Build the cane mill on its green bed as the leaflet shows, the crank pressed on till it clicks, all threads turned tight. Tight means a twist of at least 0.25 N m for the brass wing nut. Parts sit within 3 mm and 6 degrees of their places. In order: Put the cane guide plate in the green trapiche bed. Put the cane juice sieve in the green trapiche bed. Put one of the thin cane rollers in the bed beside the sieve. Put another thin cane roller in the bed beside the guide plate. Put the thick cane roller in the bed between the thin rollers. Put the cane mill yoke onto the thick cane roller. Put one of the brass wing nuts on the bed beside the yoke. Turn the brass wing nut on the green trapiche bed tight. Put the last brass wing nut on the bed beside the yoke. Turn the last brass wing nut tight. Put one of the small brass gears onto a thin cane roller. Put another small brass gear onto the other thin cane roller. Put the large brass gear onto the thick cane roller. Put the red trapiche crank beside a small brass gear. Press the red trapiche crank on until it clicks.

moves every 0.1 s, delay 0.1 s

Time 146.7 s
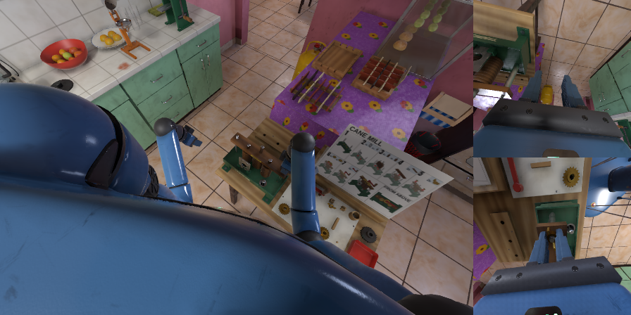C563 R556682331500600501439501421019e555648254 L452682369527590533422500563041e456652276

R500499500500541501500
R500499500500541501500
R500499500500541501500
R500499500500541500500
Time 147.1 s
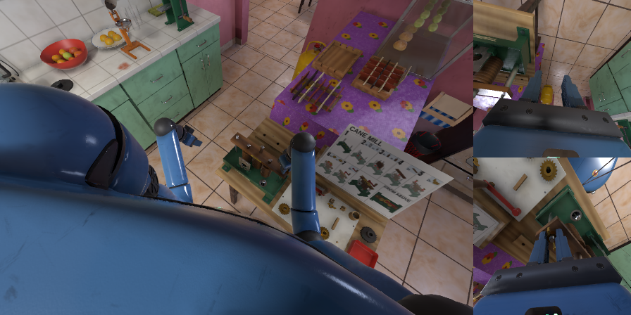C563 R556682331500600501404500472018e555648254 L452682369527590533422500563041e456652276

R500499500500541500500
R500499500500541501500
R499499500500541501500
R499499500500541501500
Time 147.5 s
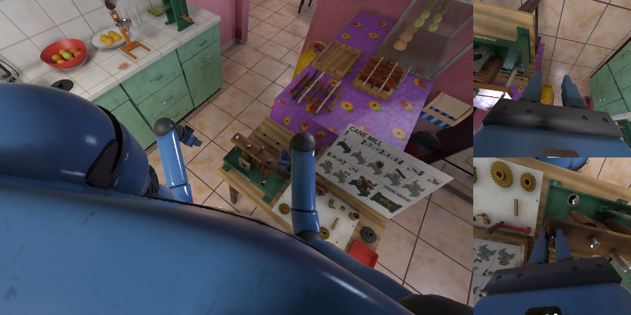C563 R556682331500600501409500541018e555648254 L452682369527590533422500563041e456652276

R499499500500541501500
R499499500501540501500
R499499500501540501500
R499499500501541501500
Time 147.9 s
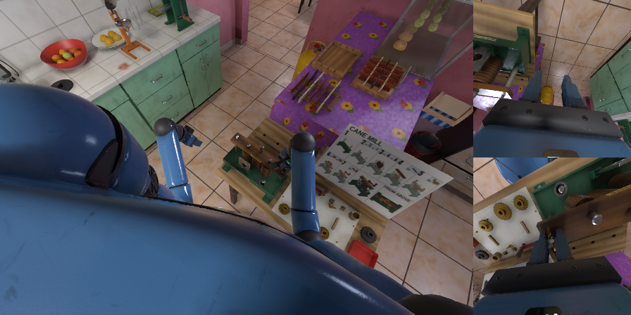C563 R556682331500600501444500583018e555648254 L451682369527590533422500563041e456652276

R499499500501541501500
R499499500501541501500
R499499500501541501500
R499499500501541501500
